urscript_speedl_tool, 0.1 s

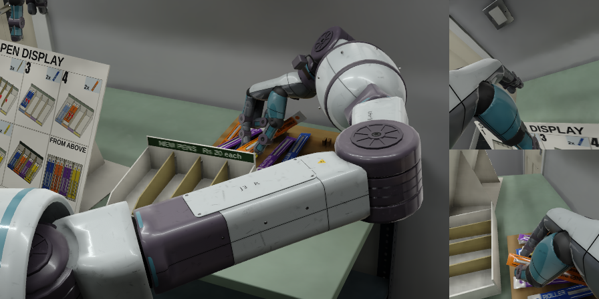R 20 779 1314, -36 86 -36, -64 5 77, 6, tips 23 39 153, 24 76 155, 9 56 79. L -421 531 1417, 0 100 0, -9 0 -100, 119, tips 22 14 152, 30 -130 154, 6 -130 154. Base. Camera 852, -3 52 86, 100 5 0

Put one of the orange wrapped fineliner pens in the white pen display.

speedl(in_tool([-0.042, -0.065, -0.027, 0.30, -0.03, -0.52]), a=5) # right
rq_move(255) # right
set_thumb([0.000, 0.000, 0.000]) # right
set_index([0.000, 0.000, 0.000]) # right
set_middle([0.000, 0.000, 0.000]) # right
speedl(in_tool([0.000, 0.000, 0.000, 0.00, 0.00, 0.00]), a=5) # left
rq_move(0) # left
set_thumb([0.000, 0.000, 0.000]) # left
set_index([0.000, 0.000, 0.000]) # left
set_middle([0.000, 0.000, 0.000]) # left
set_base([0.000, 0.000, 0.00])
